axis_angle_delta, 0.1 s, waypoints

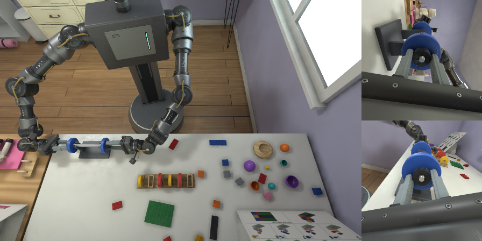R 482 -449 824, 23 97 0, 86 -20 48, 35. L 533 -228 825, -22 -97 0, -23 5 97, 35. Base. Camera 899 93 1692, -44 7 -90, 21 98 -2

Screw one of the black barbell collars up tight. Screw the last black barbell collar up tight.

right position: 0.0 -0.1 0.0; rotation: 0.24 0.97 0.00 44.1; gripper: 2.9
left position: 0.1 0.1 0.0; rotation: -0.23 -0.97 0.00 44.3; gripper: 2.9
base: 0.0 0.0 -0.1
